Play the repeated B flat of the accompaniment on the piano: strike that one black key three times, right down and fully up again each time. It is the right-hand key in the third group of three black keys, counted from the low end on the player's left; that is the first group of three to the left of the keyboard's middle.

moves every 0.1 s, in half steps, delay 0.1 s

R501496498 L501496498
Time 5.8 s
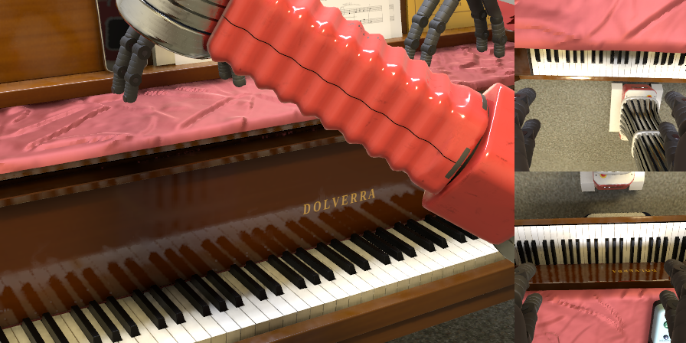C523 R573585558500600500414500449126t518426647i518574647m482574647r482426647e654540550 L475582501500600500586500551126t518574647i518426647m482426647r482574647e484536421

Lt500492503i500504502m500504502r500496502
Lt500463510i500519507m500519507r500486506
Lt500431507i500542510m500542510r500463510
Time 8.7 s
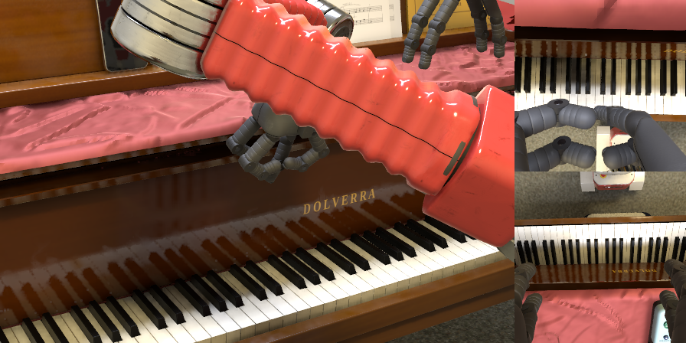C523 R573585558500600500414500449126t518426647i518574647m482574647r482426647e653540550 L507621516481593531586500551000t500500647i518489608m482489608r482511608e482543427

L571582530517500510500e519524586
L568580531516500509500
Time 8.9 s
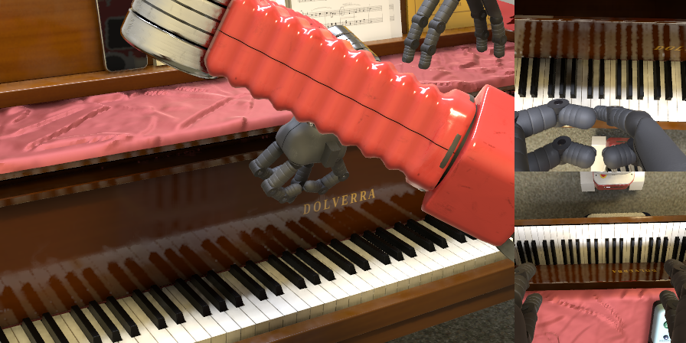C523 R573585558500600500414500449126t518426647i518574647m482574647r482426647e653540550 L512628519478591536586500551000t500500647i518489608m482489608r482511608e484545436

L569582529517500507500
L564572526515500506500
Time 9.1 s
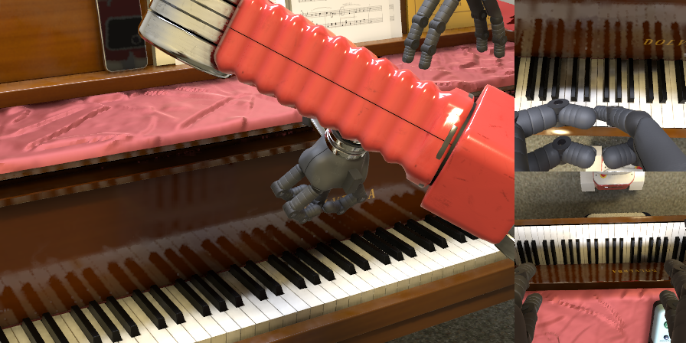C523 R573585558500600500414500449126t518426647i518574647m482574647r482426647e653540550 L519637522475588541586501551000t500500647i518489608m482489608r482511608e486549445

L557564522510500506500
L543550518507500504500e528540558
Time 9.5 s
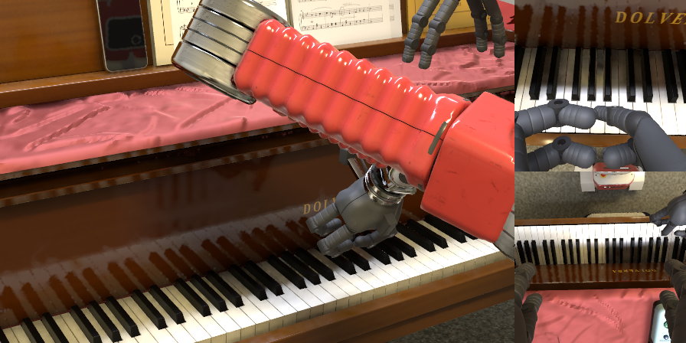C523 R573585558500600500414500449126t518426647i518574647m482574647r482426647e653540550 L533653528471583548586500551000t500500647i518489608m482489608r482511608e493560461

L506502501502500501500
hold
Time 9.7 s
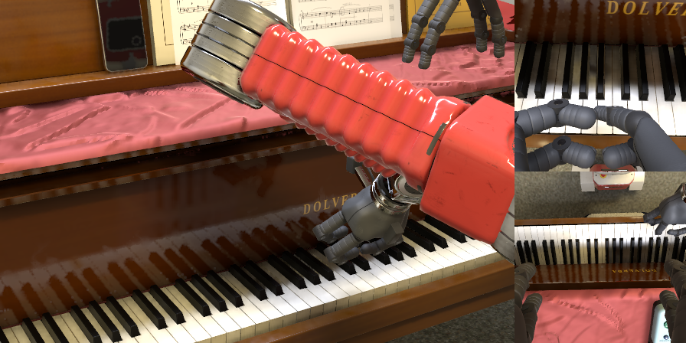C523 R573585558500600500414500449126t518426647i518574647m482574647r482426647e653540550 L535656529471582549586500551000t500500647i518489608m482489608r482511608e494562463

hold
hold
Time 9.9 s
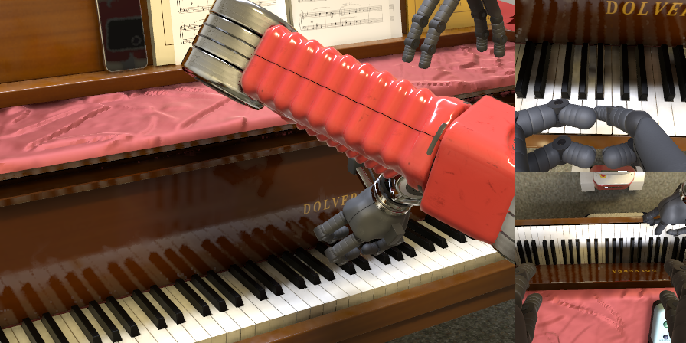C523 R573585557500600500414500449126t518426647i518574647m482574647r482426647e653540550 L535656529471582549586500551000t500500647i518489608m482489608r482511608e494562464

hold
hold
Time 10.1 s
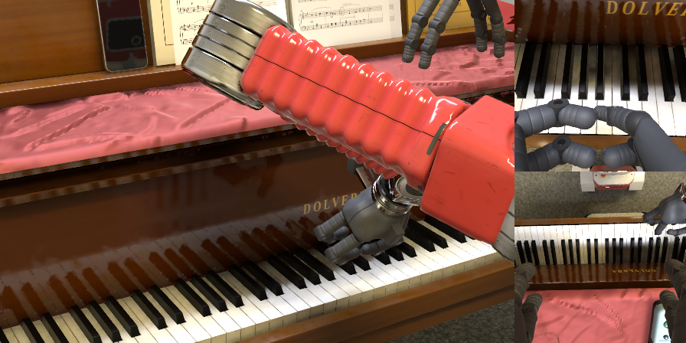C523 R573585558500600500414500449126t518426647i518574647m482574647r482426647e653540550 L535656529471582549586500551000t500500647i518489608m482489608r482511608e494562464

L501494498
hold
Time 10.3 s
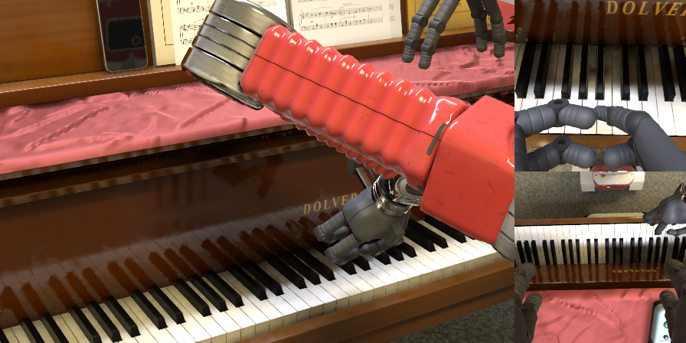C523 R573585558500600500414500449126t518426647i518574647m482574647r482426647e653540550 L535656529471582549586500551000t500500647i518489608m482489608r482511608e494562463

hold
hold
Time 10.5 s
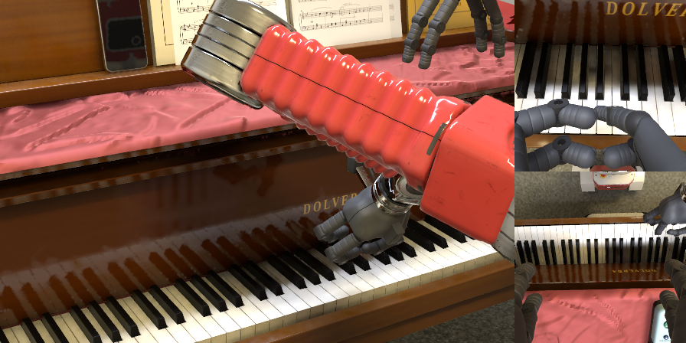C523 R573585558500600500414500449126t518426647i518574647m482574647r482426647e653540550 L535655529471582549586500551000t500500647i518489608m482489608r482511608e494562463

L493500512
L483504525
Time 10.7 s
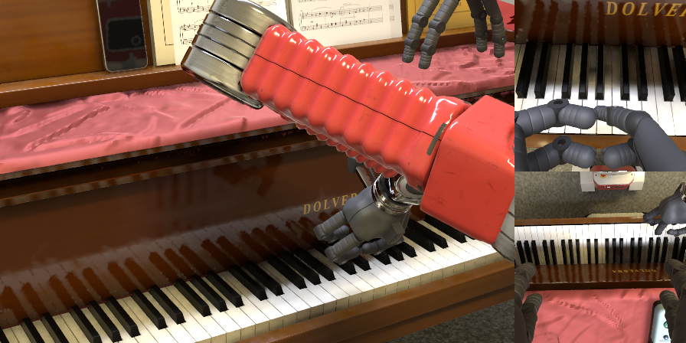C523 R573585558500600500414500449126t518426647i518574647m482574647r482426647e653540550 L535655529471582549586500551000t500500647i518489608m482489608r482511608e494562463

L477512535
L475518539
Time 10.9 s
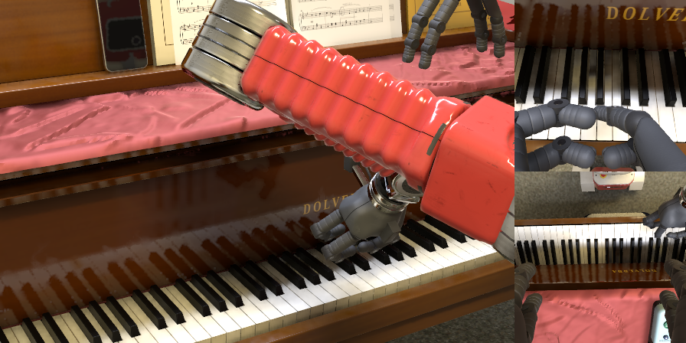C523 R573585558500600500414500449126t518426647i518574647m482574647r482426647e653540550 L533656532471582549586500551000t500500647i518489608m482489608r482511608e494562464

L481522533
L487524522
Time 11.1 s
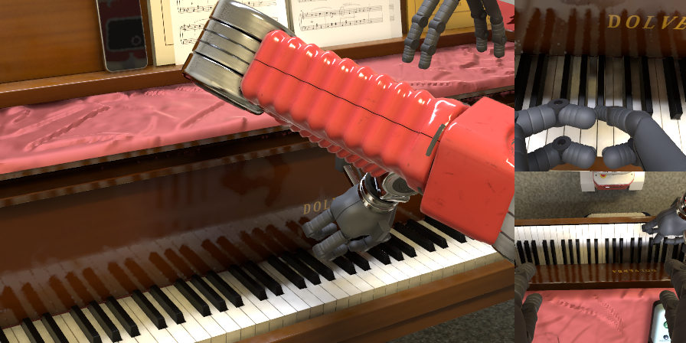C523 R573585558500600500414500449126t518426647i518574647m482574647r482426647e653540550 L530658536471582549586500551000t500500647i518489608m482489608r482511608e494564464

L494526510e507518511
L499526502
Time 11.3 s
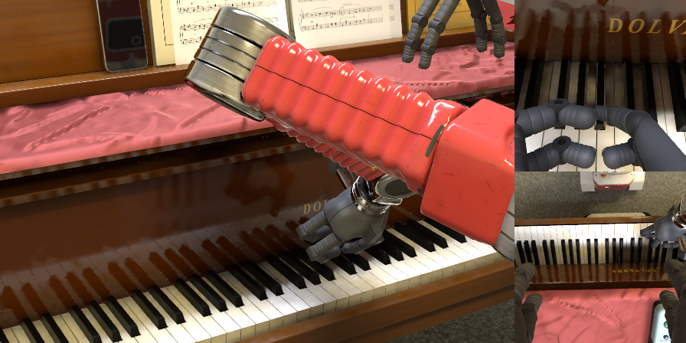C523 R573585558500600500414500449126t518426647i518574647m482574647r482426647e653540550 L529661539471582549586500551000t500500647i518489608m482489608r482511608e495567465

L500526500
L501528498
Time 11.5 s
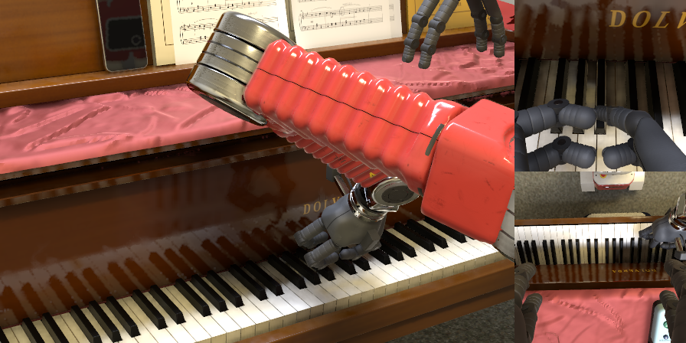C523 R573585558500600500414500449126t518426647i518574647m482574647r482426647e653540550 L528664540471582549586500551000t500500647i518489608m482489608r482511608e495568466

L501516498
L501504498
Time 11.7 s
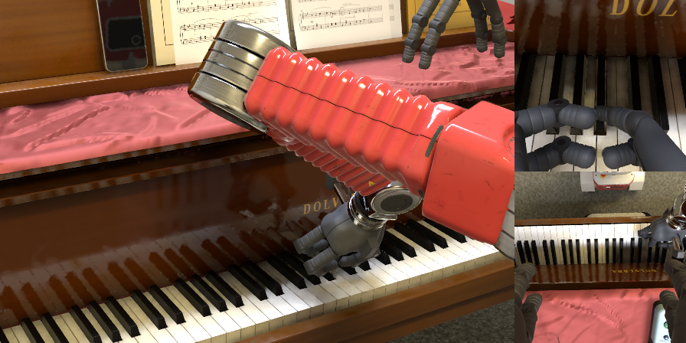C523 R573585558500600500414500449126t518426647i518574647m482574647r482426647e653540550 L528667540471582549586500551000t500500647i518489608m482489608r482511608e496571467

Lt500502500
hold
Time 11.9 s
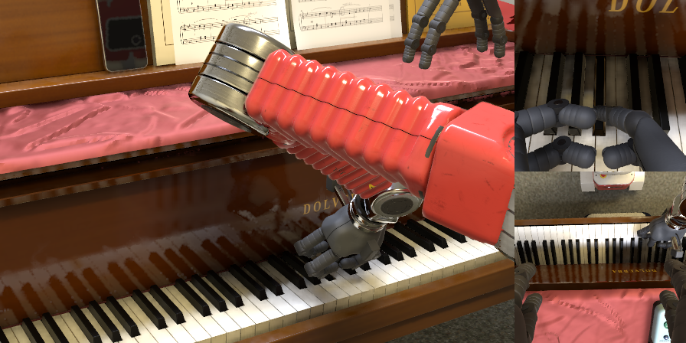C523 R573585558500600500414500449126t518426647i518574647m482574647r482426647e653540550 L529668540471582550586500551000t500498646i518489608m482489608r482511608e496571467

L499500497
L499486497t499502501
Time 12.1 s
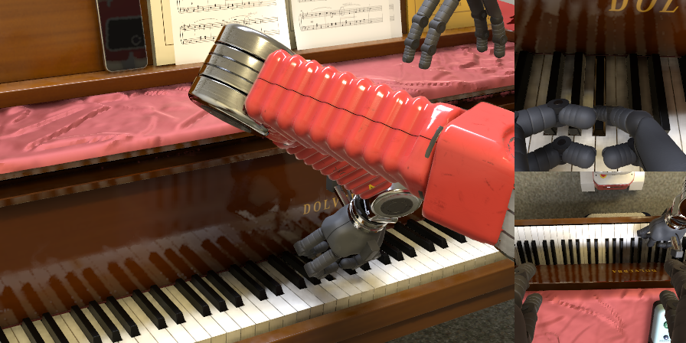C523 R573585558500600500414500449126t518426647i518574647m482574647r482426647e653540550 L529668540471582550586500551000t501499646i518489608m482489608r482511608e496571467

L499472497t499502501
L501466498
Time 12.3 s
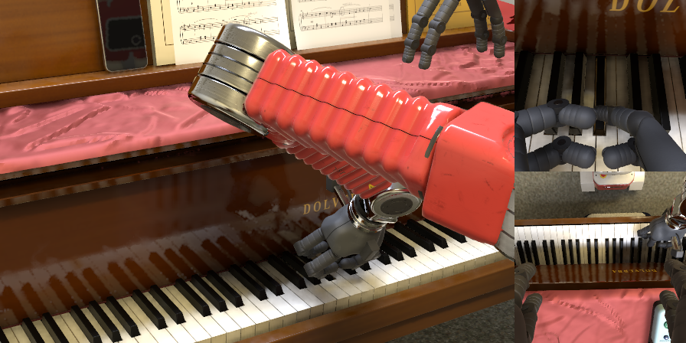C523 R573585558500600500414500449126t518426647i518574647m482574647r482426647e653540550 L529667540471582549586500551000t500500646i518489608m482489608r482511608e496571467

L501472498t500499500
L500494500t500499500
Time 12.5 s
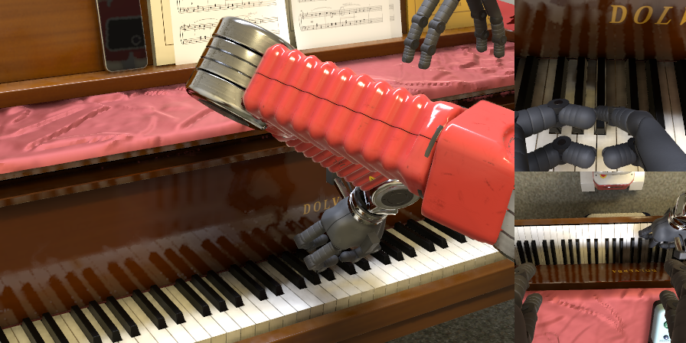C523 R573585558500600500414500449126t518426647i518574647m482574647r482426647e653540550 L529664539471582549586500551000t500501647i518489608m482489608r482511608e495568466

L500514500e502508504
L501526498e505516508
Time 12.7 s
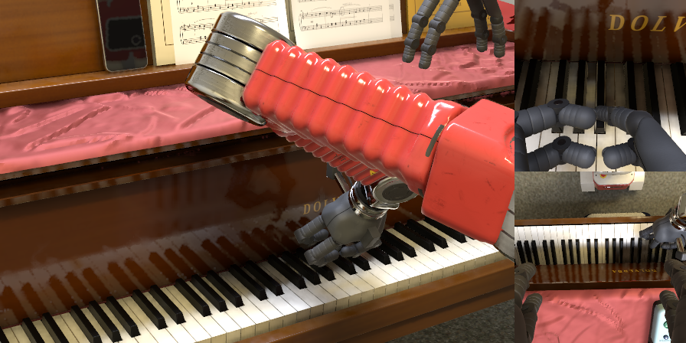C523 R573585558500600500414500449126t518426647i518574647m482574647r482426647e653540550 L528662540471582549586500551000t500500647i518489608m482489608r482511608e495568466

L501526498e505518508
L501518498
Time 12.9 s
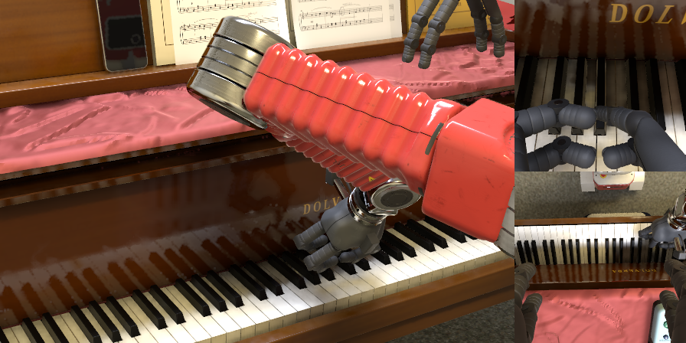C523 R573585558500600500414500449126t518426647i518574647m482574647r482426647e653540550 L528666540471582549586500551000t500500647i518489608m482489608r482511608e496569466

L501502498
L499488497
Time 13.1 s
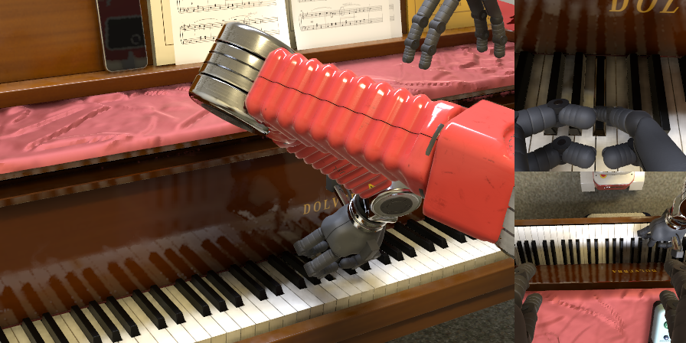C523 R573585557500600500414500449126t518426647i518574647m482574647r482426647e653540550 L529668540471582549586500551000t500499646i518489608m482489608r482511608e496571467

L499472497t500502501
L500466500t500501500
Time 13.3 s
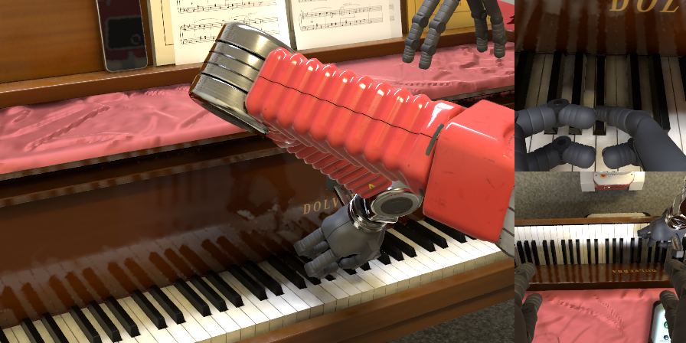C523 R573585558500600500414500449126t518426647i518574647m482574647r482426647e653540550 L529668540471582549586500551000t500499647i518489608m482489608r482511608e496570467

L501472498
L501492498
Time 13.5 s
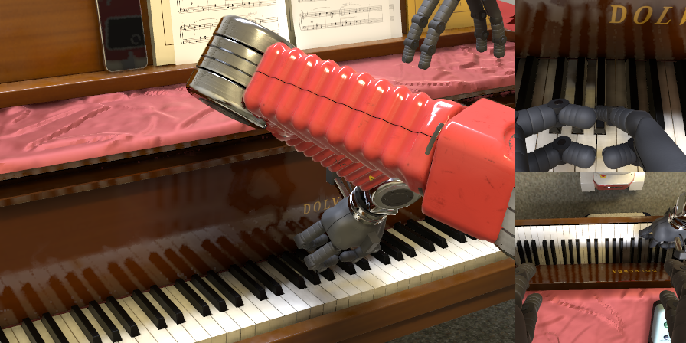C523 R573585558500600500414500449126t518426647i518574647m482574647r482426647e653540550 L528664540471582549586500551000t500500647i518489608m482489608r482511608e495568466

L501514498
L500528500
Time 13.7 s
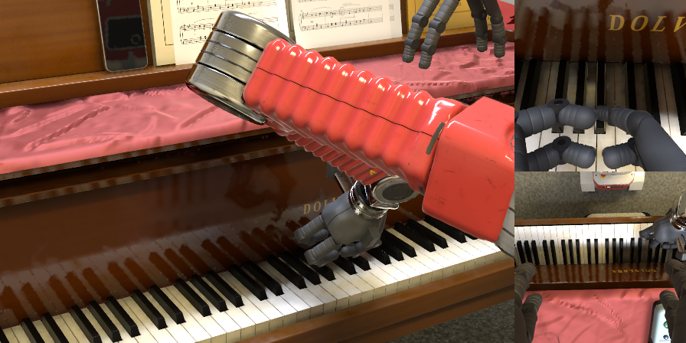C523 R573585558500600500414500449126t518426647i518574647m482574647r482426647e653540550 L528663539471582549586500551000t500500647i518489608m482489608r482511608e495567466

L500526500
L501516498e505510508
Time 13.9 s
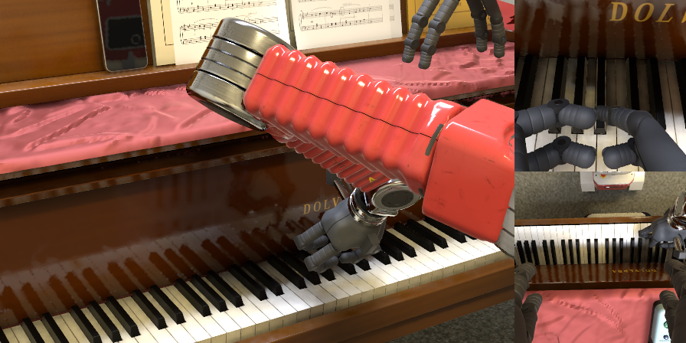C523 R573585558500600500414500449126t518426647i518574647m482574647r482426647e653540550 L528666540471582549586500551000t500500647i518489608m482489608r482511608e495570466

L501504498
hold
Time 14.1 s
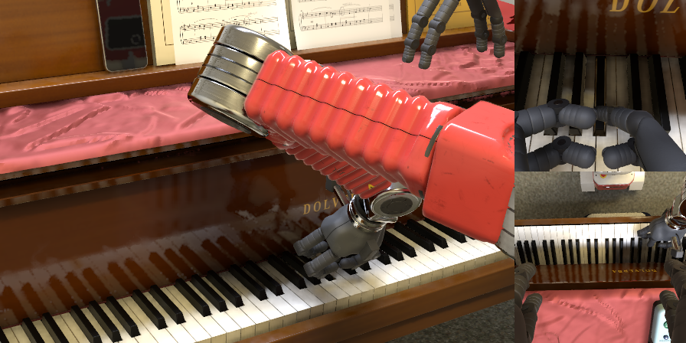C523 R573585557500600500414500449126t518426647i518574647m482574647r482426647e653540550 L529668540471582549586500551000t500499646i518489608m482489608r482511608e496571467

hold
L499482497
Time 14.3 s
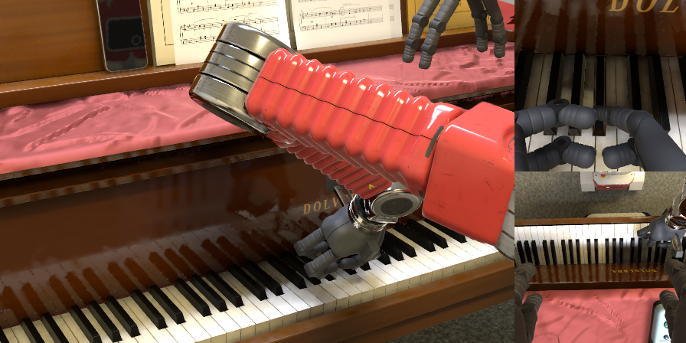C523 R573585558500600500414500449126t518426647i518574647m482574647r482426647e653540550 L529668540471582550586500551000t501499646i518489608m482489608r482511608e496571467

L500462496
L506438490
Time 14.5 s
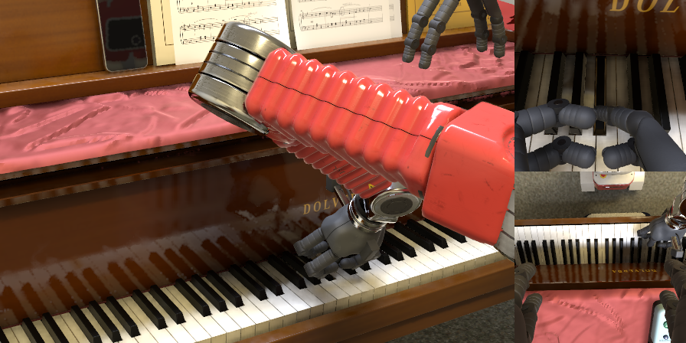C523 R573585557500600500414500449126t518426647i518574647m482574647r482426647e653540550 L529668540471582549586500551000t501499646i518489608m482489608r482511608e496570467

L513426478e496450484
Re499502502 L522420462e494442478
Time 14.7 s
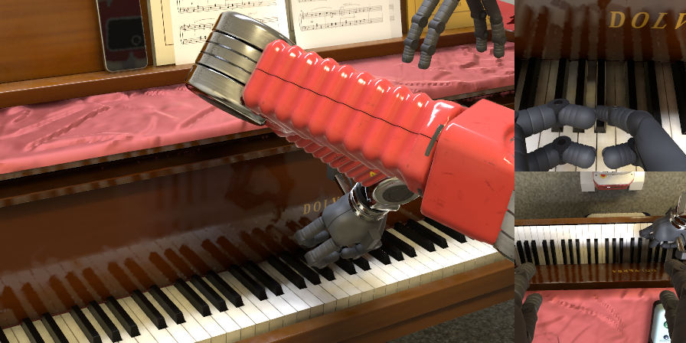C523 R573585558500600500414500449126t518426647i518574647m482574647r482426647e653540550 L529663539471582549586500551000t500500647i518489608m482489608r482511608e495566465

L532418449e493442473
Re503496499 L533430443e495452476
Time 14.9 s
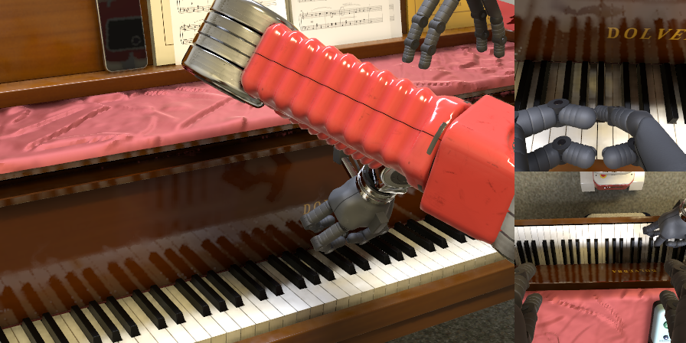C523 R573585558500600500414500449126t518426647i518574647m482574647r482426647e653540550 L531653535471582550586500551000t500500647i518489608m482489608r482511608e494560463

L532446445e498462483
L525456457
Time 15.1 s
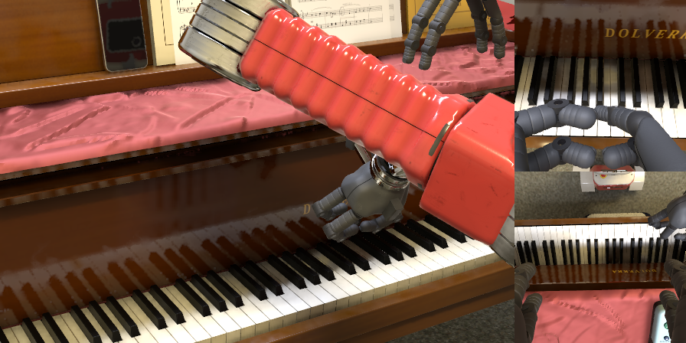C523 R573585558500600500414500449126t518426647i518574647m482574647r482426647e653541550 L535646529471582549586500551000t500500647i518489608m482489608r482511608e493555460

L519476467
L509486484
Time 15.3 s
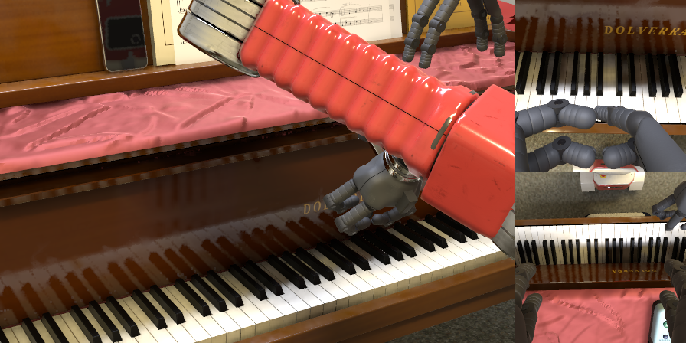C523 R573585557500600500414500449126t518426647i518574647m482574647r482426647e653540550 L538641524471582550586500551000t500500647i518489608m482489608r482511608e494551459

hold
hold
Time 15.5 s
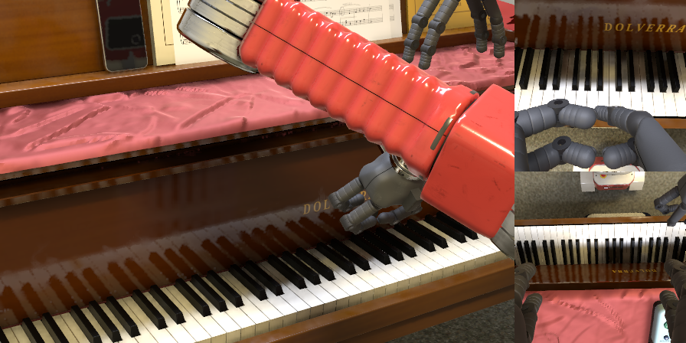C523 R573585558500600500414500449126t518426647i518574647m482574647r482426647e653540550 L539639522471582549586500551000t500500647i518489608m482489608r482511608e494551458

hold
hold
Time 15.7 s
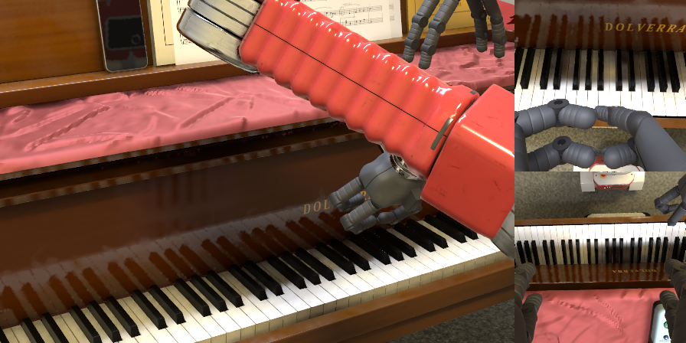C523 R573585558500600500414500449126t518426647i518574647m482574647r482426647e653540550 L539639522471582549586500551000t500500647i518489608m482489608r482511608e494550458

hold
hold
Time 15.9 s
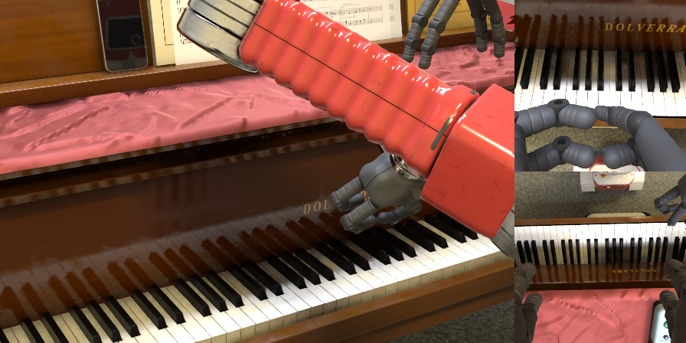C523 R573585558500600500414500449126t518426647i518574647m482574647r482426647e653540550 L539639522471582549586500551000t500500647i518489608m482489608r482511608e494550458

hold
hold
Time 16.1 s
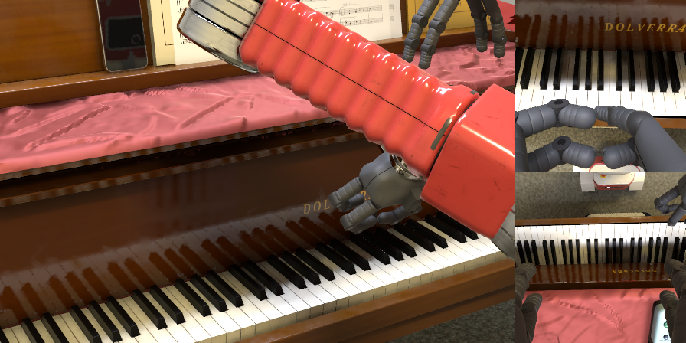C523 R573585558500600500414500449126t518426647i518574647m482574647r482426647e653540550 L539639522471582549586500551000t500500647i518489608m482489608r482511608e494550458

hold
hold
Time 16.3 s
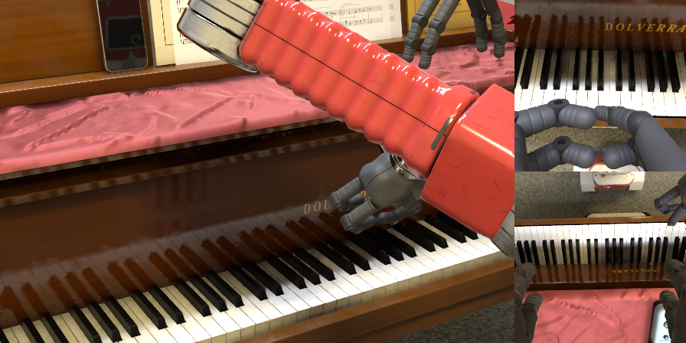C523 R573585558500600500414500449126t518426647i518574647m482574647r482426647e653540550 L539639522471582549586500551000t500500647i518489608m482489608r482511608e494550458

hold
hold
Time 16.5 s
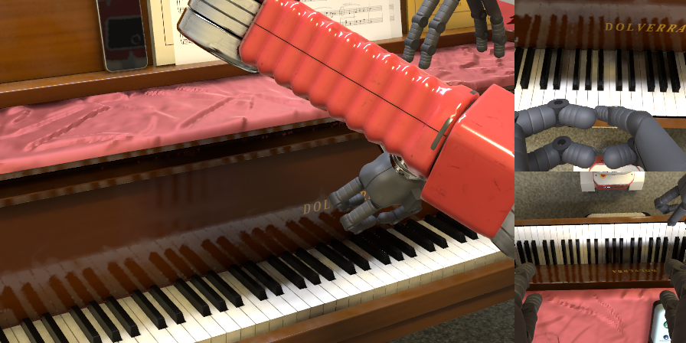C523 R573585558500600500414500449126t518426647i518574647m482574647r482426647e653540550 L539639522471582549586500551000t500500647i518489608m482489608r482511608e494550458

hold
hold
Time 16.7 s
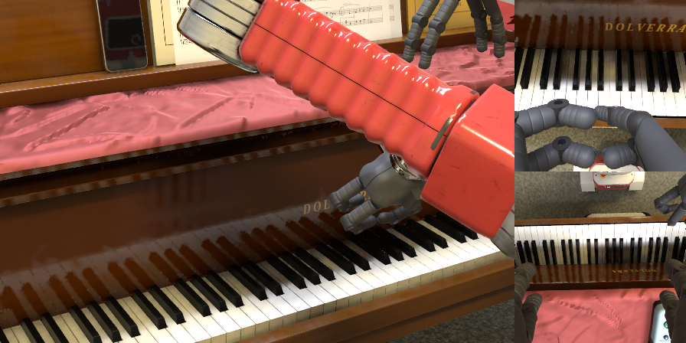C523 R573585558500600500414500449126t518426647i518574647m482574647r482426647e653540550 L539639522471582549586500551000t500500647i518489608m482489608r482511608e494550458

hold
hold
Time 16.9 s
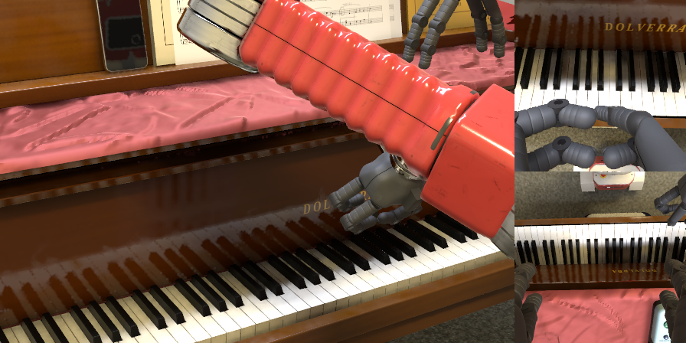C523 R573585558500600500414500449126t518426647i518574647m482574647r482426647e653540550 L539639522471582549586500551000t500500647i518489608m482489608r482511608e494550458

done
